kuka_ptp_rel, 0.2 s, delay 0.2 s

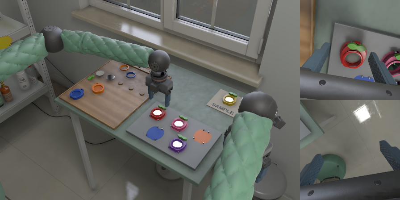R joints 109 65 -95 93 98 -102 28, 774 -525 268, 0 0 -100, 0 -100 0, 110. L joints 88 23 -88 84 88 -90 79, 870 1 72, 0 0 -100, 32 -95 0, 76. Torso joints 527. Camera 274 -821 995, 41 62 -67, 82 -57 -2

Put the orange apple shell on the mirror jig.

R: PTP_REL {A1 -0.28, A2 0.11, A3 -0.11, A4 0.04, A5 -0.11, A6 0.34, A7 -0.10}
L: PTP_REL {A1 -0.47, A2 5.13, A3 0.28, A4 5.21, A5 -0.20, A6 0.06, A7 7.99}
SET_torso({t1 3.8})
